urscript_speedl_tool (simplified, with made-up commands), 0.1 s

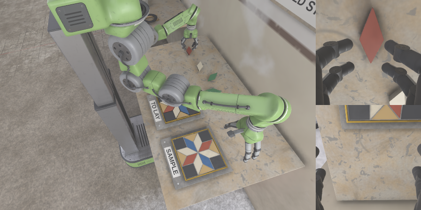R 291 675 256, 0 100 0, -29 0 96, 126, tips 18 -74 147, 18 74 147, -18 74 147, -18 -74 147. L 177 813 1038, -1 100 -1, 100 1 -8, 41, tips 18 29 146, 18 -29 147, -18 -28 146, -18 28 146. Base. Camera 867, -5 83 55, 100 6 0

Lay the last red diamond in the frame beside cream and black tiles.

right: speedl(in_tool([0.000, 0.000, 0.000, 0.00, 0.00, 0.00]), a=5)
right: rq_move(0)
right: set_thumb([0.000, 0.000, 0.000])
right: set_index([0.000, 0.000, 0.000])
right: set_middle([0.000, 0.000, 0.000])
right: set_ring([0.000, 0.000, 0.000])
left: speedl(in_tool([0.029, 0.005, 0.065, 0.00, 0.00, 0.00]), a=5)
left: rq_move(172)
left: set_thumb([0.000, 0.000, 0.000])
left: set_index([0.000, 0.000, 0.000])
left: set_middle([0.000, 0.000, 0.000])
left: set_ring([0.000, 0.000, 0.000])
set_base([0.000, 0.000, 0.00])
